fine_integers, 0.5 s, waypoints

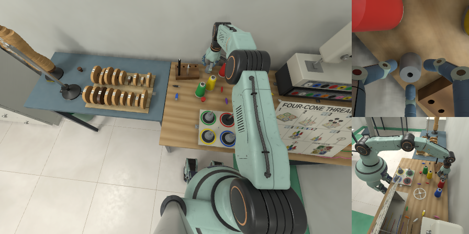R 680 68 42, 4 0 -100, -47 88 -2, 48, tips 0 -32 146, 28 16 146, -28 16 146. Base. Camera 29 216 740, 36 4 -93, 11 -99 0
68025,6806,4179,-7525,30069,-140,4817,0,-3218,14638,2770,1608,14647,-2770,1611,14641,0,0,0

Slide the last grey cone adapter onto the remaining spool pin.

68061,6776,2873,-7511,30040,-145,4030,0,-2585,14602,2254,1344,14648,-2297,1350,14639,1,-10,0
